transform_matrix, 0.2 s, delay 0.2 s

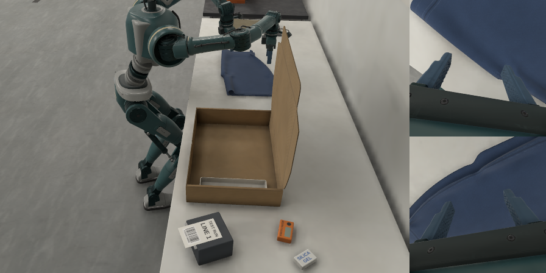R 584 -154 916, 0 -1 -100, -40 -92 1, 79. L 420 0 943, 16 15 -98, 8 -99 -14, 79. Base. Camera -309 -1775 1811, 25 75 -61, 95 -32 1
right matrix: 0.918 -0.397 0.005 0.584 -0.397 -0.918 -0.013 -0.154 0.010 0.010 -1.000 0.916; gripper: 0.079
left matrix: 0.984 0.078 0.159 0.420 0.055 -0.988 0.147 0.000 0.169 -0.136 -0.976 0.943; gripper: 0.079
base: 0.000 0.000 0.000

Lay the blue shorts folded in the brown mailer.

right matrix: 0.923 -0.385 0.005 0.580 -0.385 -0.923 -0.013 -0.151 0.010 0.010 -1.000 0.906
left matrix: 0.980 -0.178 0.085 0.405 -0.183 -0.982 0.057 -0.049 0.073 -0.071 -0.995 0.917
